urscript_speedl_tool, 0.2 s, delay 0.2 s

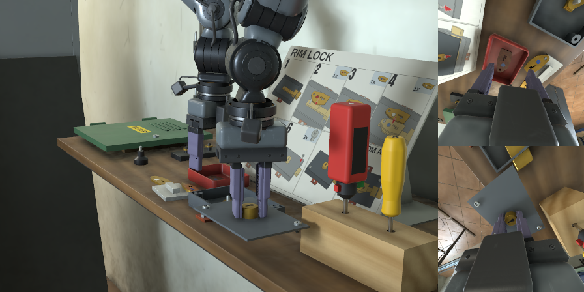R 47 297 870, 0 100 0, 99 0 13, 25. L -13 314 1207, -4 100 3, -73 -1 -68, 71. Base. Camera 367, 0 23 97, 100 -1 0

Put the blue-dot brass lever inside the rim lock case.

speedl(in_tool([0.000, 0.000, 0.000, 0.00, 0.00, 0.00]), a=5) # right
rq_move(254) # right
speedl(in_tool([-0.038, 0.104, 0.004, -0.16, -0.24, -1.20]), a=5) # left
rq_move(54) # left
set_base([0.000, 0.000, 0.00])
